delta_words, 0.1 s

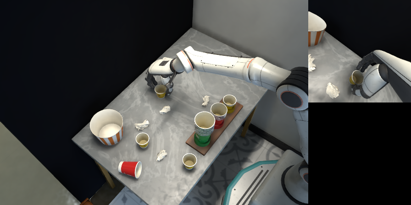R -46 1088 829, -1 100 0, -78 -1 63, 62, tips 21 24 177, 34 108 178, 9 108 178, -14 58 94, -30 56 85. Base. Camera 1152, -6 82 57, 100 7 0

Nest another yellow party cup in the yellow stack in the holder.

R down 7 tipaway 0 close 19t500510500i500491500m500489500r500500499l501500500 B500500500
